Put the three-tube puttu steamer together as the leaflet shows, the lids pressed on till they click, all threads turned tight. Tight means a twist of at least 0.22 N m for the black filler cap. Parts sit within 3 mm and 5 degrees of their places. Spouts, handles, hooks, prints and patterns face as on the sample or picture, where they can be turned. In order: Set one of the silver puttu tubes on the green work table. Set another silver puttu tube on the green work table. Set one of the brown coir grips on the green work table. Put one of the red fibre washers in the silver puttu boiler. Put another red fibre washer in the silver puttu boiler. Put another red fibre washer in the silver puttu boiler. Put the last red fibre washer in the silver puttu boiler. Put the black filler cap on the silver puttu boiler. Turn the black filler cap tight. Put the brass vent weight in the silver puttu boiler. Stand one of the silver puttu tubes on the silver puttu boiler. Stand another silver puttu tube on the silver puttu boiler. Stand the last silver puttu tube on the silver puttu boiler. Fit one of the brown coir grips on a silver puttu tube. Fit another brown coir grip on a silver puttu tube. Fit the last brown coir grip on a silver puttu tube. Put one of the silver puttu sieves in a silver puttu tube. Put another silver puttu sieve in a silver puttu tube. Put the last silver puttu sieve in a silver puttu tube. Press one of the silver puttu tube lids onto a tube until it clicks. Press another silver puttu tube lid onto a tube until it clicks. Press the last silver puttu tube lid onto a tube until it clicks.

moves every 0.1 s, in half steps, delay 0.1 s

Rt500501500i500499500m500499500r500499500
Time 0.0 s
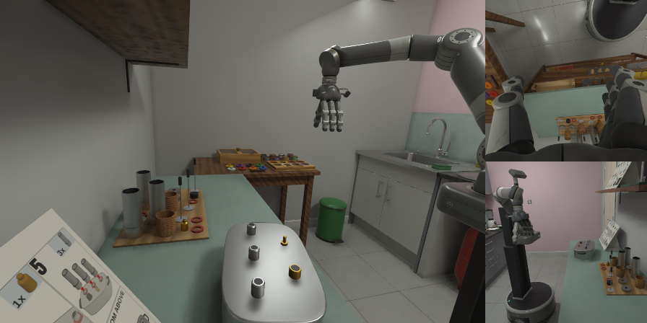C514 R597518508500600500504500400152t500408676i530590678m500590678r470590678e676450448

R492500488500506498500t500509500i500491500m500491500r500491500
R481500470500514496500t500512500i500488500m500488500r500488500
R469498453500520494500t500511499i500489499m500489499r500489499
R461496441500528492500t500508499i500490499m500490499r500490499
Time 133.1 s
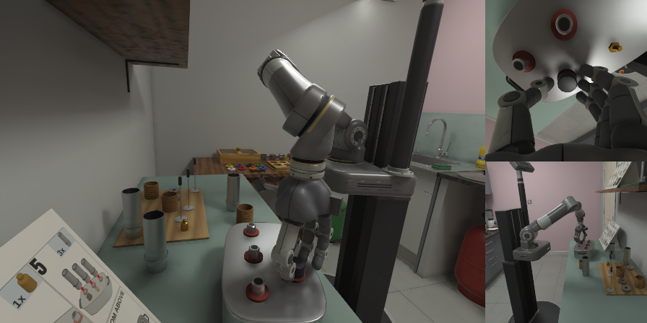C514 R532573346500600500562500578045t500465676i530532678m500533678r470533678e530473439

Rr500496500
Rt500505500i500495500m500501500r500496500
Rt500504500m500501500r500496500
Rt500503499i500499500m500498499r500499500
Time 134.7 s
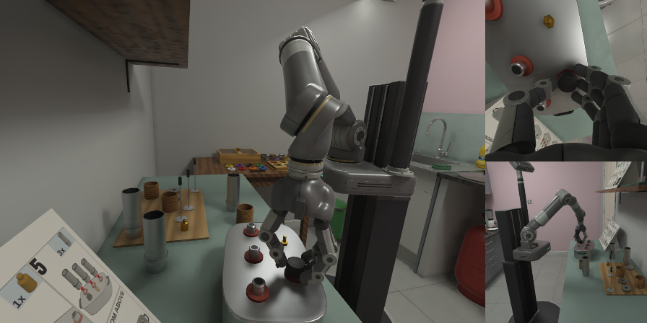C514 R532573346500600500592500460034t500473676i530522677m500530679r470523678e545459433

R502502502500600500500t500502499m500495499
R502500500500600500500
R502500500500602500500t500505499m500495499
R502500500500604502500t500508498i500498500m500494499r500498500
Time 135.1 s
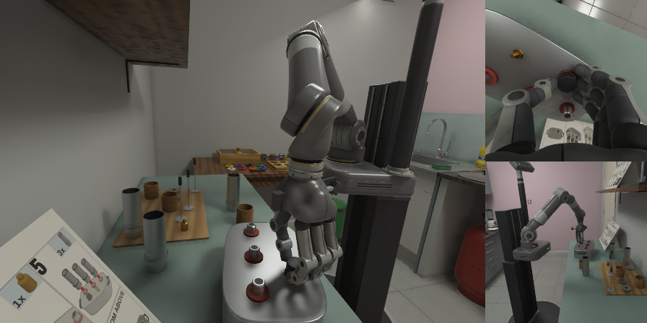C514 R533574347501600500538500408034t500472676i530523677m500529678r470525678e551456430

R502500500500604500500t500511497i500496499m500493498r500496499
R502500498500604500500m500492498
R502500498500604500500t500509497
R502500498500604500500t500507498i500501500m500493498r500501500
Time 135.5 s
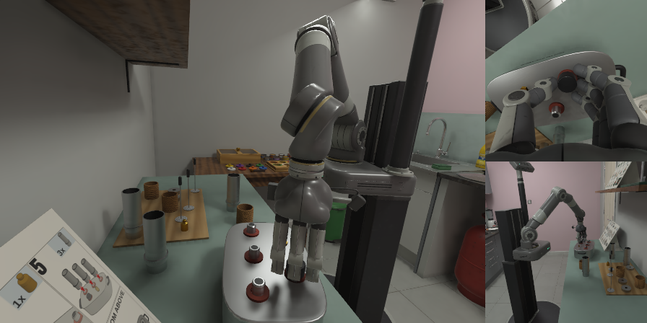C514 R533574347500600500460501408033t500473676i530520677m500529678r470522677e557453427

R502500498500604500500t500505499m500494499e519494488
R500500496500604502500t500504499i500502501m500494499r500502501
R500500496500604502500t500503499i500502501r500502501
R500500498500604500500m500495499
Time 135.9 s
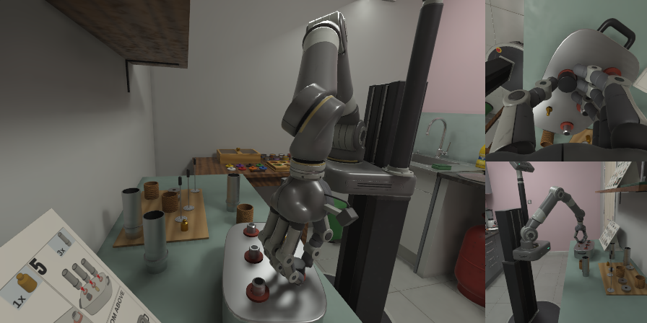C514 R533574346500600500406500466033t500473676i530521677m500529679r470523677e562451424

R500500498500604500500
R500500498500604500500t500503499i500501500r500501500
R500500498500604500500
R498500498500604502500
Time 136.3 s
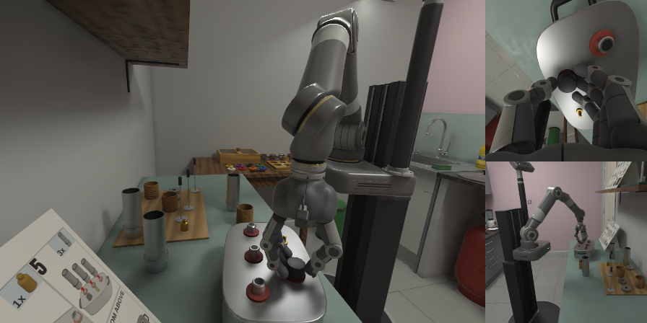C514 R533574346500600500411500545034t500473676i530522678m500530679r470524678e568450421

R498500498500604502500t500504499
R500500500500604500500t500505499i500499500m500494499r500499500
R500500500500604500500
R500500500500576500500
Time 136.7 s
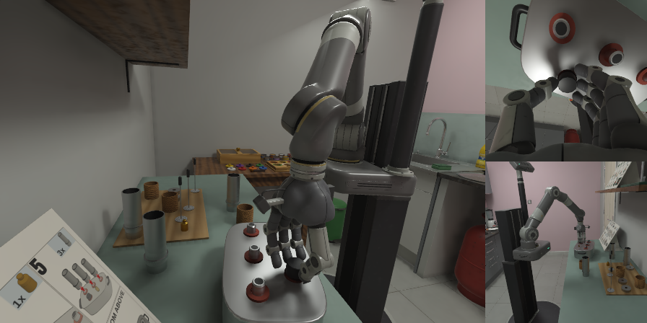C514 R533574346500600500470500596034t500473676i530523678m500530679r470525678e574450417

R500500500500532500500
Rt500503499
Rt500502499i500501500r500501500
Rt500501500m500495499
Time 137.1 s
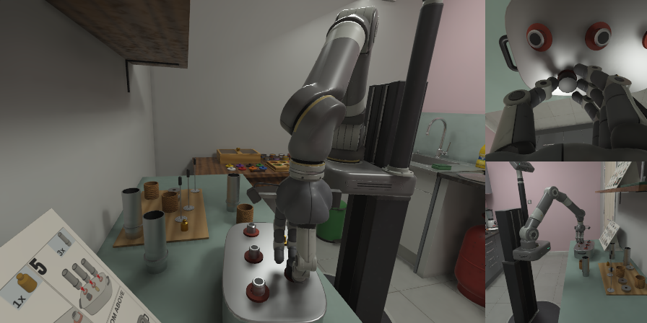C514 R533574346500600500505500600034t500473676i530522678m500530679r470524678e576450416

Rt500501500m500497499
Rt500501500i500499500m500501500r500499500
Rt500499500i500501500m500502500r500501500
Rt500497500i500503500m500503500r500503500
Rt500496500i500505500m500504500r500505500
Rt500493500i500509500m500505500r500507500
Rm500501499r500506500
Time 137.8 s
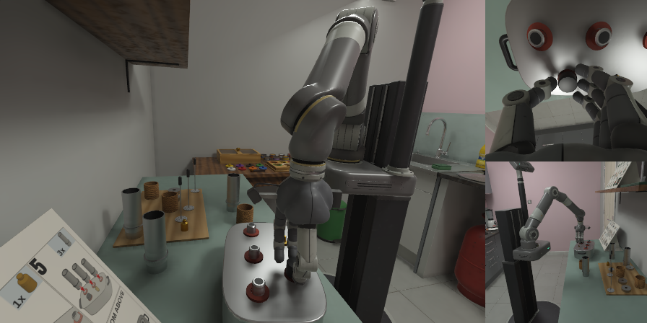C514 R533574345500600500504500600040t500471676i530525678m500533679r470527678e576450416

Rm500498499
hold
hold
R500500502500472500500
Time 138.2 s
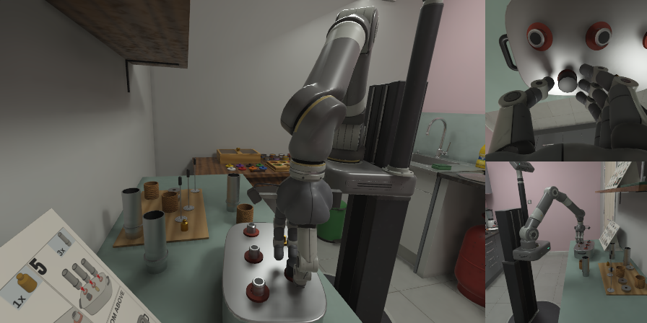C514 R533574345500600500504500600045t500465676i530532678m500534678r470532678e576450416

R502500502500428500500
R502500502500400500500e470500519
R500500500500394500500
R500500500500394500500
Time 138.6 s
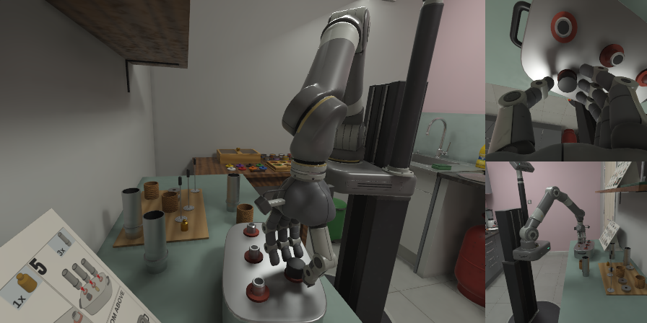C514 R533574346500600500449500586045t500465676i530532678m500533678r470533678e572450418

R502500502500394500500
R502500504500394498500
R500498502500394498500
R498498500498394500500
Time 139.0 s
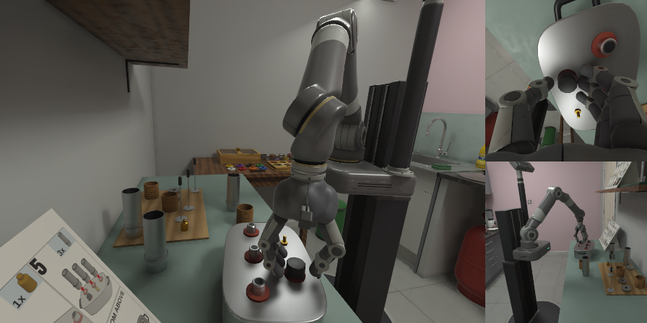C514 R533574346500600500402500521045t500465676i530532678m500533678r470533678e566451422

R500500502500394500500
R500500502500394500500
R498500502500394498500
R498500502500396498500
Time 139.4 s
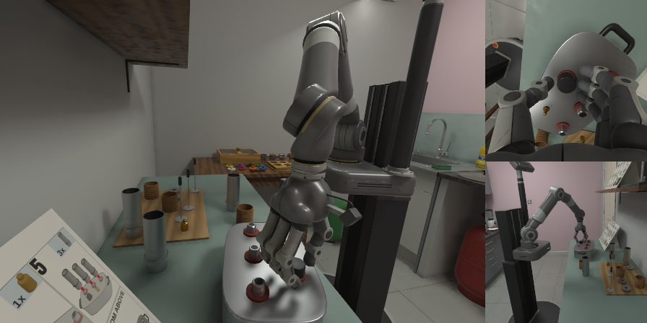C514 R533574346500600500419500442045t500465676i530532678m500533678r470533678e561452425

R498500500500398500500
R500498500500398500500
R500500502500398500500
R498500502500400500500e469514515
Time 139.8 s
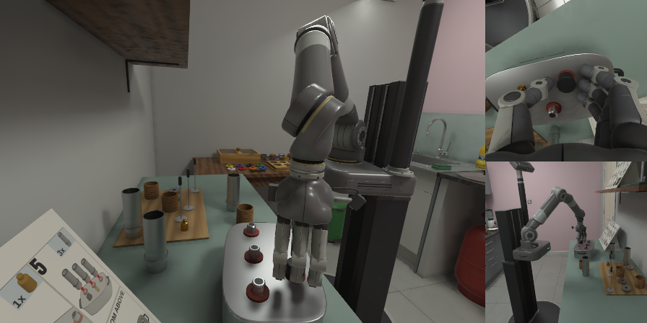C514 R533574346500600500485500401045t500465676i530532678m500533678r470533678e555454428

R498500500500400500500
R498500498500398500500
R498500500500400500500
R498500500500400500500
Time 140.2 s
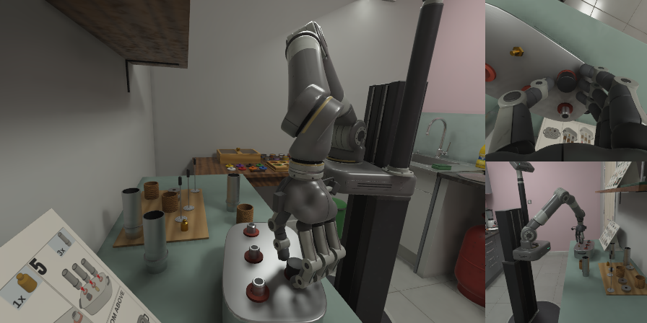C514 R533574346500600500559500420045t500465676i530532678m500533678r470533678e549457431

R500500500500398500500
R500500498500398500500
R500500498500400500500
R500500498500400500500e473522511
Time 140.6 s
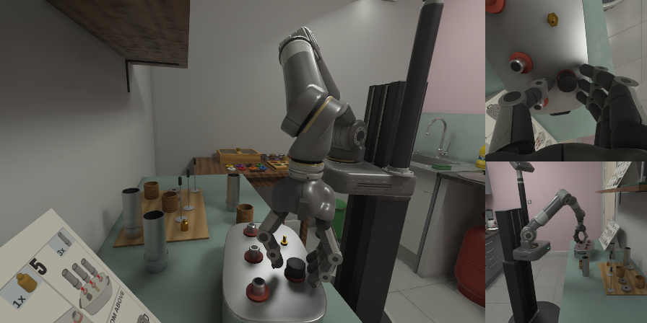C514 R532574346500600500599500485045t500465676i530532678m500533678r470533678e544460433

R500500498500400500500e467526513
R500500500500406500500e458538518
R502500500500438500500e465532516
R500500500500478500500
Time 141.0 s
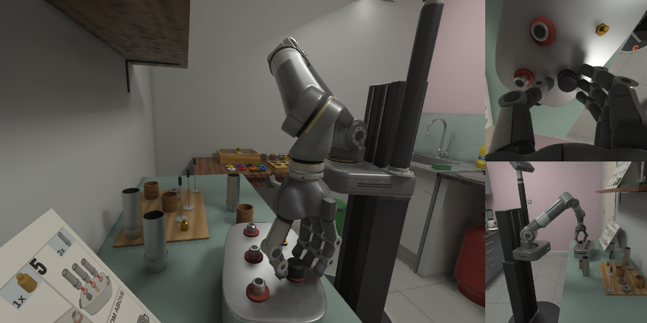C514 R532574346500600500584500554045t500465676i530532678m500533678r470533678e537466437

R502500500
R502500500500500500500
hold
Rt500503499i500498500m500497500r500498500
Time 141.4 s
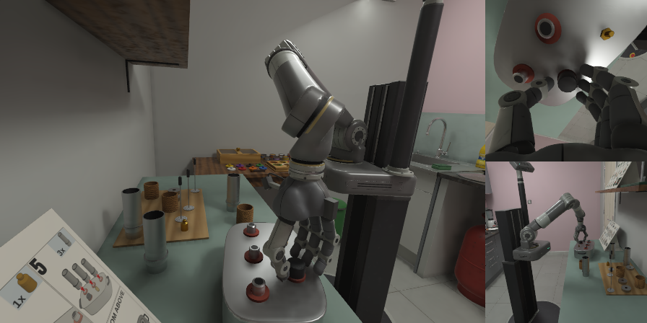C514 R532574346500600500581500558045t500465676i530532678m500533678r470533678e535467437

Rt500506499i500496500m500495500r500495500
Rt500506500m500495500
Ri500496500m500499500r500495500
Rt500504500i500496500r500496500
Rt500502499i500500501m500498499r500499500
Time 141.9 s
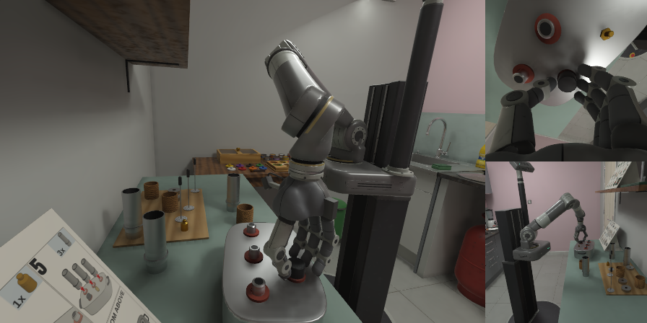C514 R532574346500600500581500558037t500470676i530529678m500531678r470528678e535467437

Rt500510497i500497499m500493498r500496499
Rt500518493i500492497m500488497r500492497
R500500500500502500500t500521492i500490497m500486497r500490497
R502500502500534500500t500518493r500493498
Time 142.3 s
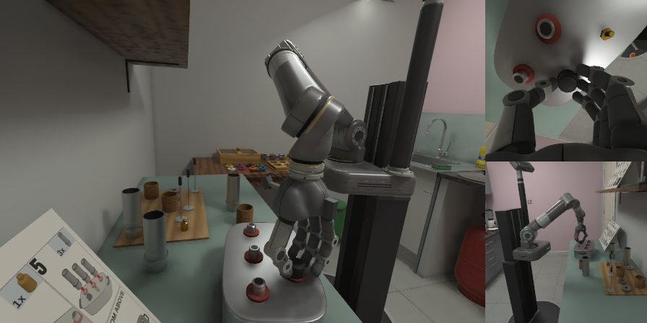C514 R532574346500600500581500558033t500474675i530525677m500530678r470523677e535467437

R502498504500572500500t500517494i500495499m500483496r500496499
R502500504500592500500t500514495i500499500m500486497r500499500e510488497
R504500504500600500500t500511497i500502501m500487498r500501501
R504498504500602500500t500508498i500504502m500489498r500503502
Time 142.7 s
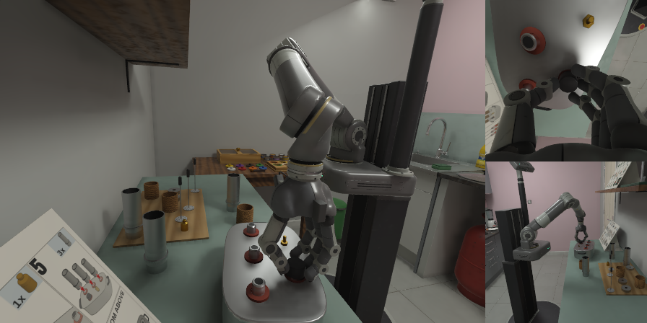C514 R532574346500600500599500516032t500476674i530517675m500531678r470516675e537466437

R504500502500602500500t500506498i500504501m500490498r500504501
R504500502500602502500t500504499i500504501m500492498r500504501e515488492
R504500500500602500500t500503499i500504501m500493498r500504501
R504500500500600500500t500503499r500503501
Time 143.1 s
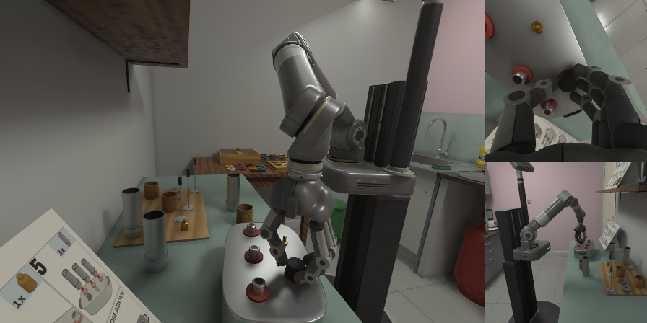C514 R532574347500600500582500442033t500474675i530521677m500530679r470520676e540462435

R504500500500600500500t500505499m500493499
R502500500500600500500t500508498i500499500m500492499r500499500
R502500500500600500500t500511497i500498499m500491498r500498499
R502500500500600500500m500492498
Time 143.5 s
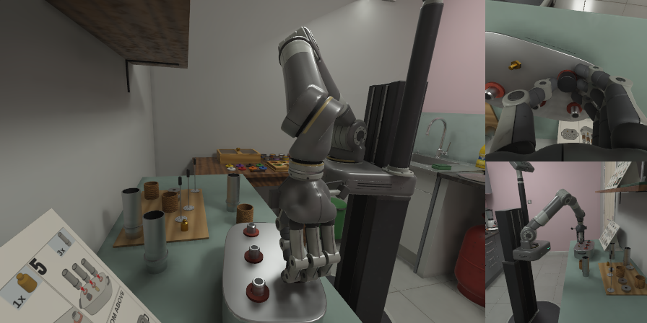C514 R533574347500600500518500402033t500473676i530524677m500529678r470522677e545459433

R502500498500600500500t500509498e519490490
R502500498500600500500t500507498
R502500496500600500500i500501500m500492498r500501500
R502500496500600502500t500506498i500501501m500493498r500501501
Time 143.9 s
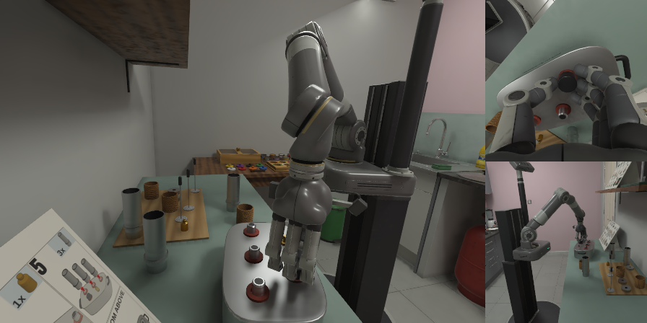C514 R533574347501600500444501417033t500473676i530522676m500529679r470521676e550456431

R500500496500600502500
R500500496498600500500e519492490
R500500496498598500500
R498500500500568500500t500505499r500501500
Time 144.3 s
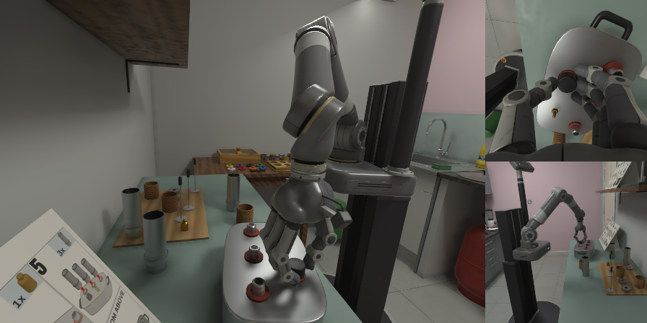C514 R533574346500600500402500480033t500473676i530523677m500530678r470522677e555454428

R498500502500528500500i500501500
hold
Rm500494499
Rt500507498m500493499
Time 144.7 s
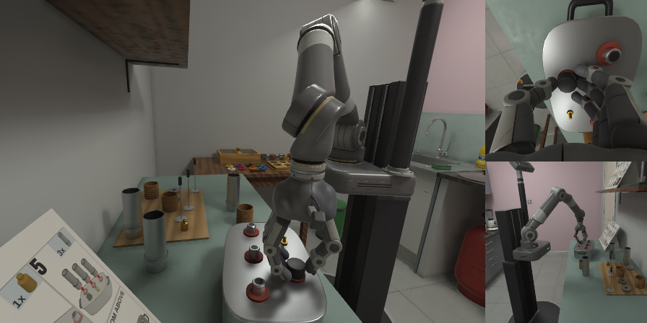C514 R533574346500600500401500511034t500473676i530524677m500529678r470523677e557453427

R500500500t500517494i500494498m500488497r500494498
R502500500t500530487i500487496m500480494r500487496
R502502500t500538480i500482493m500475491r500482493
R502502500t500536481i500487495m500473491r500487495
R500504500t500534482i500491497m500468490r500491497
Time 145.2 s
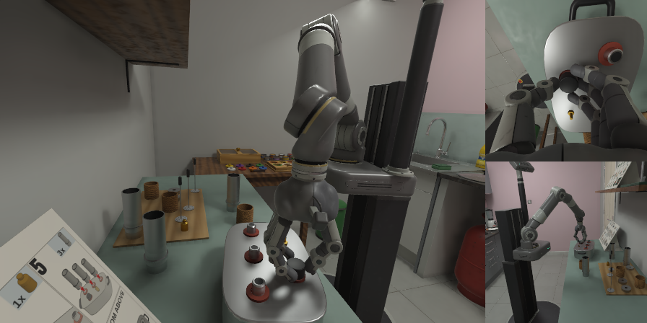C514 R534574346500600500401500511031t500478675i530513674m500532679r470512674e558453427

R498504500t500532483m500465489
R498506500t500531484i500498500m500464489r500498500
hold
R498506498500512498500
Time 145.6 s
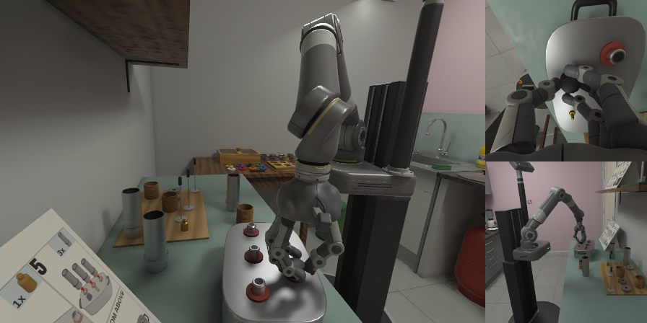C514 R535574346499600500401499511031t500481674i530504671m500534679r470503671e558453426

R498508498500528498500
R498506498500534498500
R498506498500536496500
R496506498500538496500
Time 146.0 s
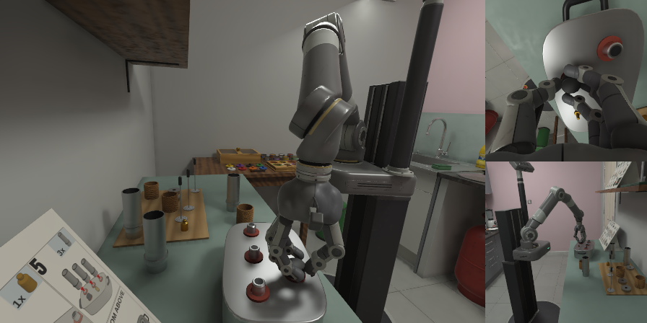C514 R535575346499600500404499527031t500481674i530504671m500535679r470503671e560452426

R496506496500538498500t500529485m500461487
R494504497500538498500
R494502501500540498500t500527486i500498500m500458486r500499500
R496502500500540500500
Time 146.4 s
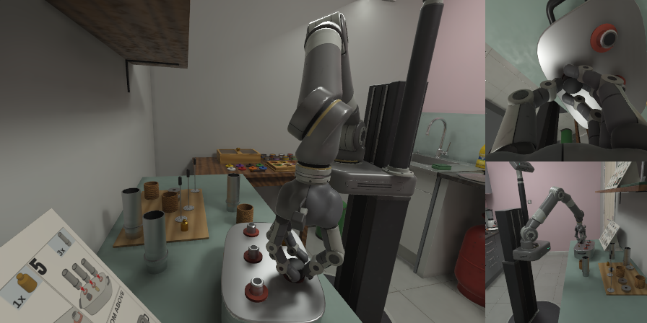C514 R535575345500600500414500552030t500484673i530504671m500537680r470503671e561452424

R496502500500540500500
R496502500500540498500e500502496
R496502500500540498500m500456484r500499500
R496502502500530498500
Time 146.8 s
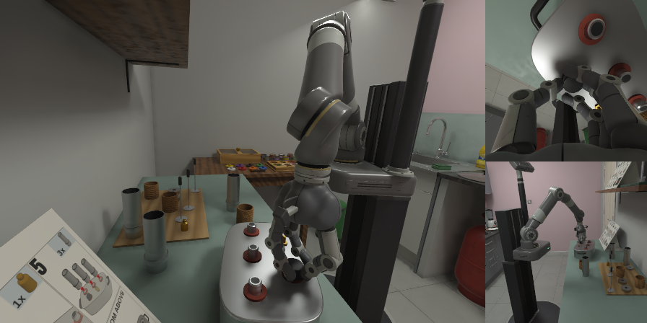C514 R534575344499600499432500573029t500485673i530502671m500537680r470502671e563452423

hold
hold
hold
R500500504t500517492m500470492
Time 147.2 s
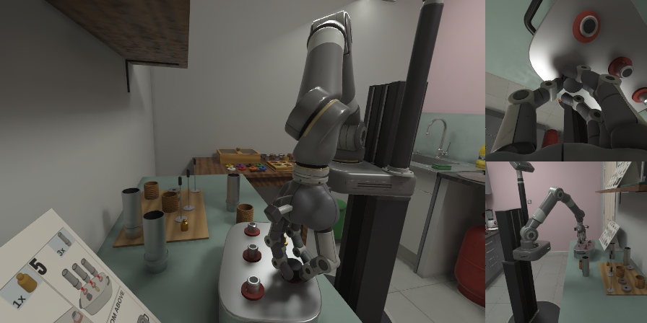C514 R534575344499600499440500580029t500485673i530501671m500537680r470502671e563452422

R500496504t500504499m500492499
R500494504t500499500i500501500m500501500r500501500
R501494506t500498499i500503500m500502499r500503500
R499496506t500497499i500504500m500503499r500504500
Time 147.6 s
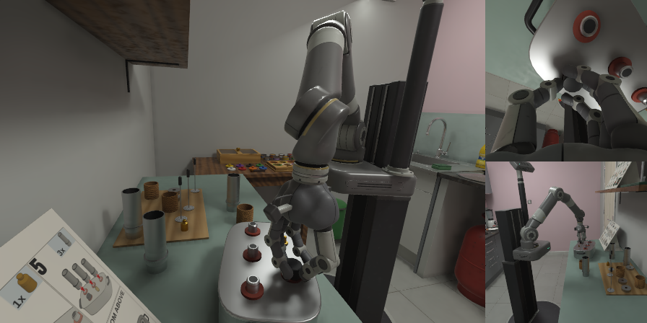C514 R534575344500600499441500580033t500483673i530502671m500539681r470502671e563452423

R499498506t500495500i500510502m500504499r500509502
R499498506502502500500t500482502i500525506m500510499r500525505
R499500508t500477502i500539508m500506499r500527506
Rt500484502i500543507m500501499r500523505
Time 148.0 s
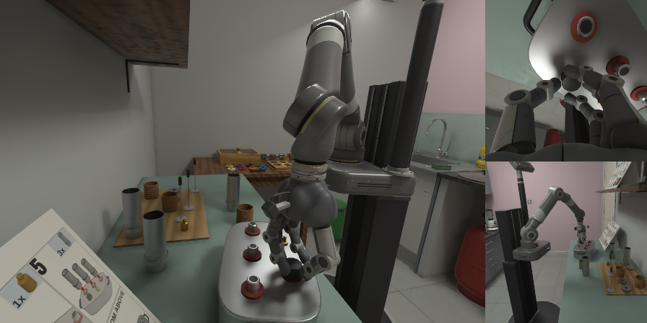C514 R533574345500600500442500581044t500476674i530507671m500544680r470512673e563452423

R498500504t500493501i500527503m500495499r500513502
Ri500504501m500493499r500507501
R500498500i500493500m500492499
R500482500i500491500
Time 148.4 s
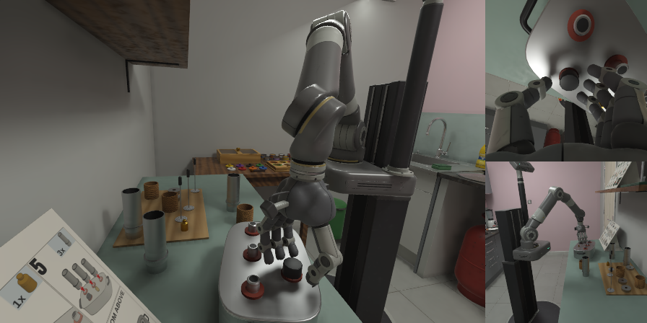C514 R533574346500600500442500581059t500461675i530546678m500543678r470535677e563451423

R500464502
R495456513500496500500
R486460525500490500500
R474466541500484500500
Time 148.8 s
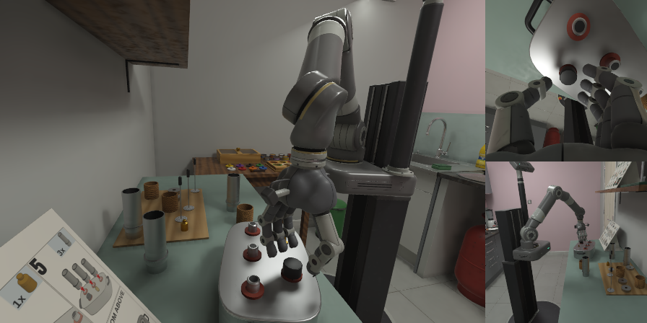C514 R533568347500600500441500581053t500461676i530538678m500538678r470536678e565449426

R464470558500480500500
R451474571500474500500
R440478578500468500500
R430488579502466498500
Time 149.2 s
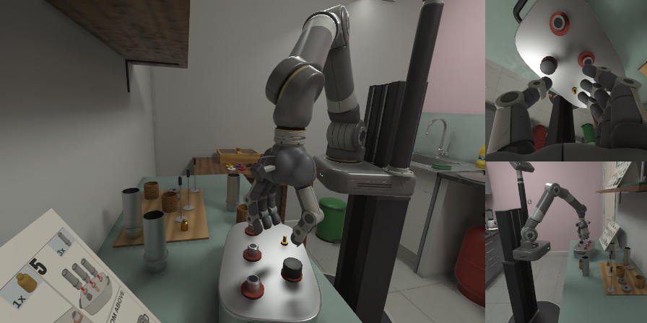C514 R525561359499600499429500570053t500461676i530538678m500538678r470536678e565443436

R425498576502464498500
R425506572500464500500
R426510568500464500500e465508536
R426512568502464500500e461512534
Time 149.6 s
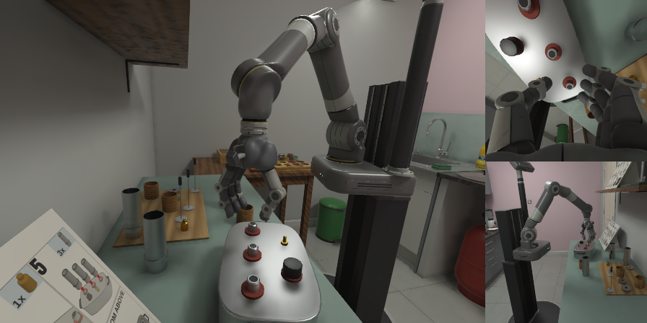C514 R508560376500600499412500548053t500461676i530538678m500538678r470536678e561442445

R424516566500464500500
R426518566500464500500
R426518568500464502500
R426520568500464502500
